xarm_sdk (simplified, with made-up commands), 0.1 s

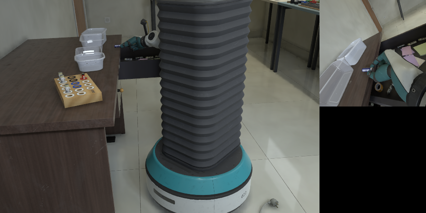R 39 -501 740, 64 -69 -34, -73 -68 -1, 3, tips 17 34 124, 16 59 125, 7 44 69, -10 40 61, -21 40 55. Base. Camera 1106 797 1141, -65 -63 -42, -68 73 -3
arm.set_servo_cartesian([38.7, -500.9, 740.3, -178.8, -69.9, -48.3])
arm.set_gripper_position(24)
arm.move_thumb(16.9, 33.9, 124.3)
arm.move_index(16.1, 59.1, 125.5)
arm.move_middle(6.6, 44.2, 69.4)
arm.move_ring(-9.6, 40.3, 61.4)
arm.move_little(-20.8, 39.8, 55.3)
base.move(0.0, 0.0, 0.0)

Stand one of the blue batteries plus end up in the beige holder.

arm.set_servo_cartesian([38.7, -500.9, 740.1, -179.2, -69.8, -47.8])
arm.set_gripper_position(0)
arm.move_thumb(15.9, 39.7, 122.6)
arm.move_index(16.8, 54.4, 124.1)
arm.move_middle(6.6, 44.2, 66.9)
arm.move_ring(-9.6, 41.3, 59.9)
arm.move_little(-20.8, 40.2, 54.3)
base.move(-0.1, 0.1, 0.0)
